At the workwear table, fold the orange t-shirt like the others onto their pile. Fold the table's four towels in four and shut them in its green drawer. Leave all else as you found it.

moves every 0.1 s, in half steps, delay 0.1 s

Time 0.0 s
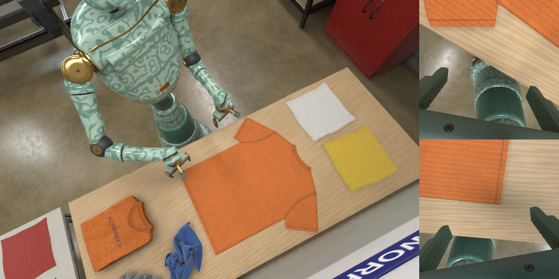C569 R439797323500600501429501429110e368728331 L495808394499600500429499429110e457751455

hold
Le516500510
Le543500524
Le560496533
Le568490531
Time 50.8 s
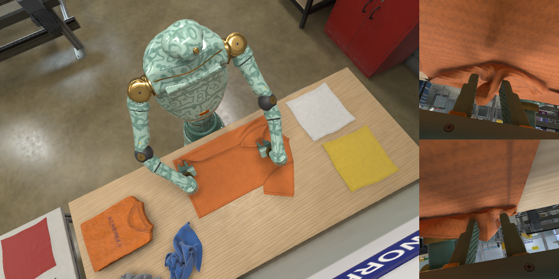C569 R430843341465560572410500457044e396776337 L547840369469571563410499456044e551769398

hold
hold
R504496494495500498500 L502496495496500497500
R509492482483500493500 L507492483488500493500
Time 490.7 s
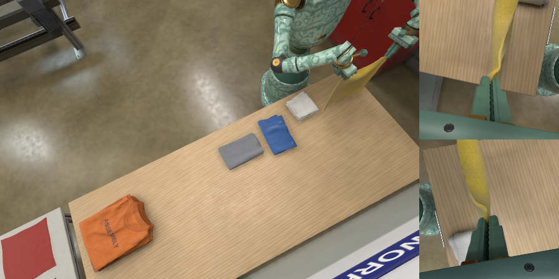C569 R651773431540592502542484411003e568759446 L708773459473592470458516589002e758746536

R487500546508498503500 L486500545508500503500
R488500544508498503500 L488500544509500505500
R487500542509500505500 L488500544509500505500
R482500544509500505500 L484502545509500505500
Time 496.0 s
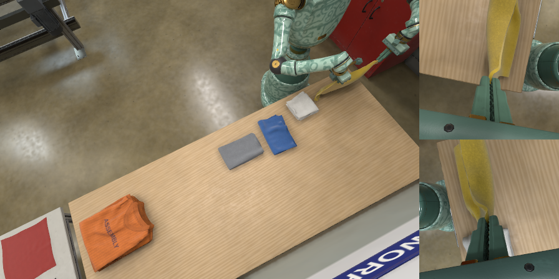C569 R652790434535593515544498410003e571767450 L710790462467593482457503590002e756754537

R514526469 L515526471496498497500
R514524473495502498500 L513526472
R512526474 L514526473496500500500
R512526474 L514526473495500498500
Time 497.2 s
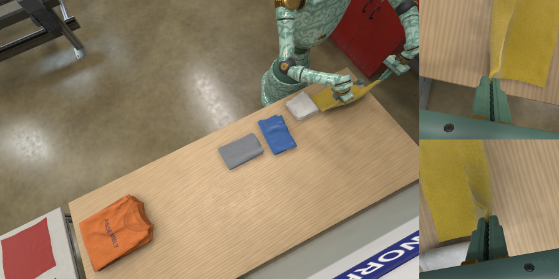C569 R660808417537592508543490410003e583775454 L718808445470592475456510589002e747763530

hold
hold
hold
hold
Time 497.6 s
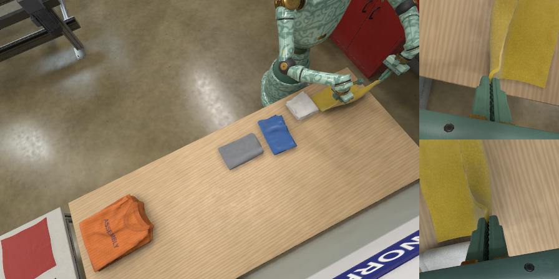C569 R660808417538592508544490411003e583775454 L718808445470592475456510589002e747763530

R499498503
R499496503 L499498503
hold
hold
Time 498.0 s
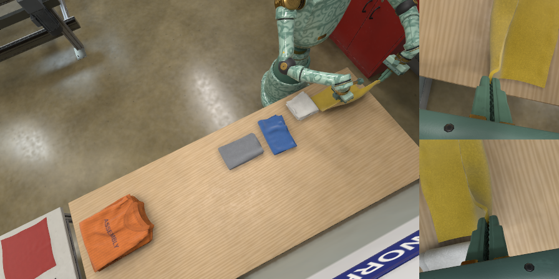C569 R660808417538592508543490411003e583775454 L718808445470592475456510589002e747763530

hold
R495520504485500492500 L494518505485500492500
R490538511472500487500 L488536512471500485500
R483536524471500485500 L484534526469500486500
R480524532473500486500 L478524533472500489500
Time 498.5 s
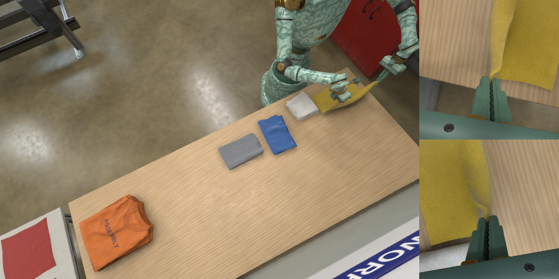C569 R659813419543590496543476413003e575782461 L716813447477590463458524587002e748769539

R479524535473500486500 L477522535474500488500
R479524535474498488500 L475522536474498488500
R479522535480498490500 L477522535480498490500
R480524532485498492500e460524550 L479524535483500493500
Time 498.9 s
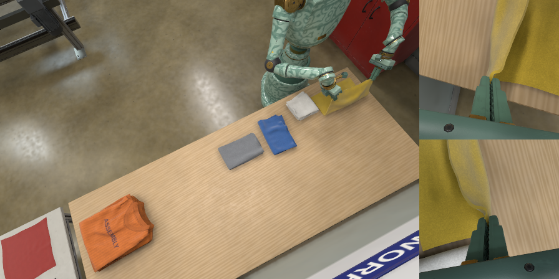C569 R654818426551584480540456419003e563789472 L711818455485583447460544580002e748776552

R482526531485500492500 L480526532486500494500
R483526530486500494500 L482524531486500494500
R483524530486498494500 L480524532486500494500
R482526531486498494500 L480526532486498494500
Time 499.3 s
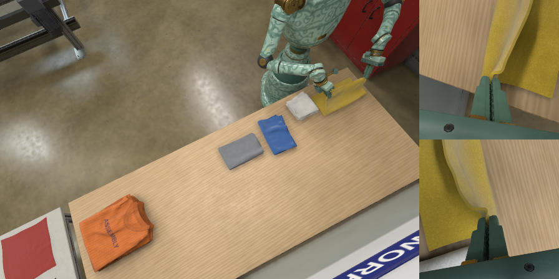C569 R650824433556578472538446425003e556793483 L707824462489578438462554575002e746780561

R481530529486498494500 L482530531486498494500
R481534529488498493500 L483534533488498493500
R481538529488498493500 L483538533488498493500
R482538527488500493500 L482538531488500493500
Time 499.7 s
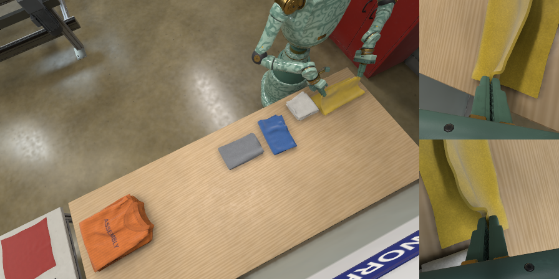C569 R646831439560572466536437431003e548794493 L703831469494572431464563569002e742785571

R486538522488500494500 L485536525488500494500
R490536516491500495500 L491536518492498497500
R491536513494500496500 L492536515494498496500
R491534513494498496500 L494532514494500496500
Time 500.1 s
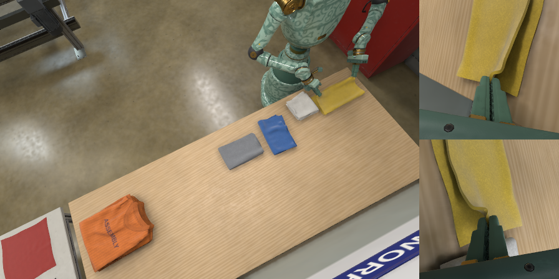C569 R643839444563567461533431436003e545795500 L700839473497567426466569564002e737789577

R493522508 L496520511
hold
R500500500
L499500498
